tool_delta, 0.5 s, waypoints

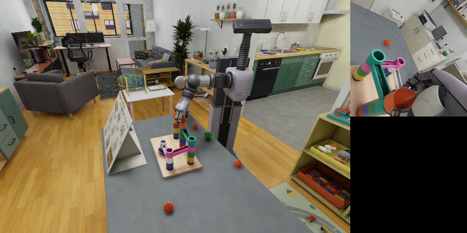R 37 433 725, 1 100 0, -65 1 -76, 35, tips 13 15 104, 20 62 105, 5 62 105, -9 36 47. Base. Camera 636, 0 49 87, 100 0 0

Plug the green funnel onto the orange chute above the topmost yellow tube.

R506484457498497498533t500485500i500517500m500517500r500498507 B500500500
